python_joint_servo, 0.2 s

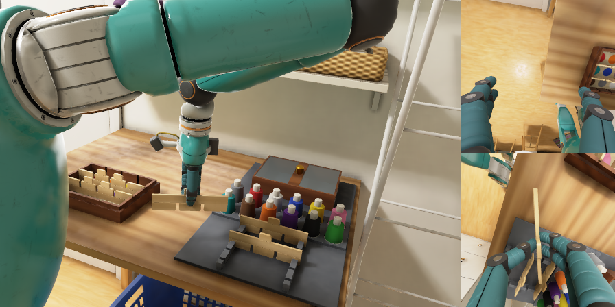R joints 105 87 -110 140 77 -59 54, 320 -258 118, 6 4 -100, 93 37 7, 0, tips 0 -9 145, 12 7 147, -12 7 146. L joints 119 86 -110 111 -75 71 -48, 442 327 209, 0 0 -100, 0 -100 0, 126, tips 0 75 145, 12 -74 147, -12 -74 147. Torso joints 458. Base. Camera -318 -494 498, 90 22 -38, 27 -96 8
right.servo_j([1.839, 1.526, -1.926, 2.448, 1.349, -1.022, 0.936])
right.gripper.move(0.000)
right.move_thumb(0.000, -0.009, 0.145)
right.move_index(0.012, 0.007, 0.147)
right.move_middle(-0.012, 0.007, 0.146)
left.servo_j([2.069, 1.504, -1.916, 1.931, -1.309, 1.242, -0.836])
left.gripper.move(0.126)
left.move_thumb(0.000, 0.075, 0.145)
left.move_index(0.012, -0.074, 0.147)
left.move_middle(-0.012, -0.074, 0.147)
torso.move(0.458)
base.move(0.000, 0.000, 0.000)

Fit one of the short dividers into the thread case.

right.servo_j([1.849, 1.372, -1.879, 2.395, 1.386, -1.021, 0.869])
right.move_thumb(0.000, 0.015, 0.131)
right.move_index(0.012, -0.012, 0.137)
right.move_middle(-0.012, -0.011, 0.137)
left.servo_j([2.068, 1.504, -1.916, 1.931, -1.309, 1.242, -0.837])
